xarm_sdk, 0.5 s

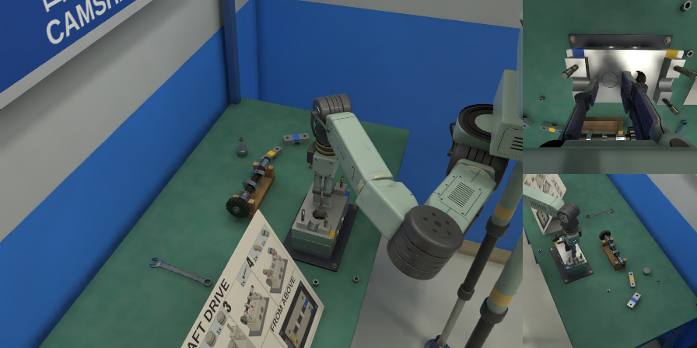R 544 69 114, 0 0 -100, -1 100 0, 37. Base. Camera 354 908 945, 29 -68 -67, -93 -37 -3
arm.set_servo_cartesian([543.9, 68.8, 113.6, 180.0, 0.0, -179.6])
arm.set_gripper_position(264)
base.move(0.0, 0.0, 0.0)

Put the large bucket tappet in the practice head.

arm.set_servo_cartesian([596.8, 37.3, 194.3, 180.0, 0.0, -179.6])
arm.set_gripper_position(368)
base.move(0.2, 0.0, 0.0)
